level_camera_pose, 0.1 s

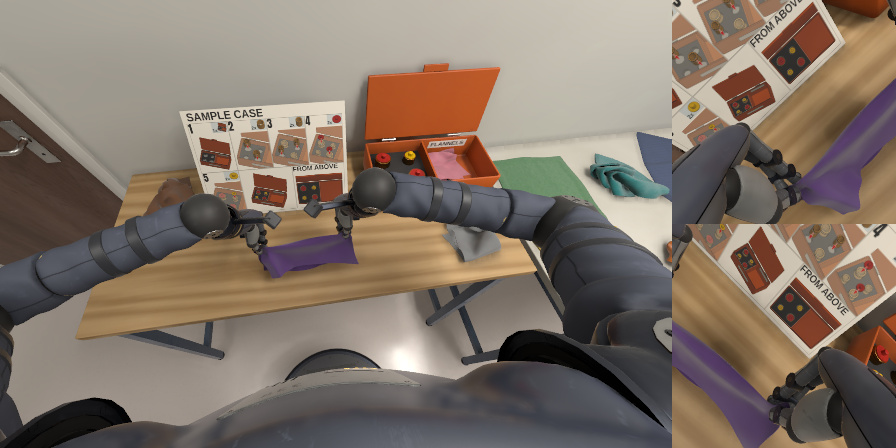R 22 550 321, 3 97 -24, -30 23 93, 0, tips 17 40 124, 25 50 126, 6 47 124, -10 43 56, -22 42 50. L -185 568 292, 4 97 -24, -4 -23 -97, 0, tips 17 -35 124, 25 -49 125, 6 -46 125, -10 -43 56, -22 -42 51. Base. Head -8 58. Camera 1526, 0 85 53, 100 0 0
R506638330503597476470523593000t500500500i500500500m500500500r500500500l500500500 L454642323504597476496477403000t500500500i500500500m500500500r500500500l500500500 B500500500 E500500

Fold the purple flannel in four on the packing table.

R506637330503597476470524592000t505541475i491476487m498482487l501500501 L454641323t504458477i491520489m497519487l501500500
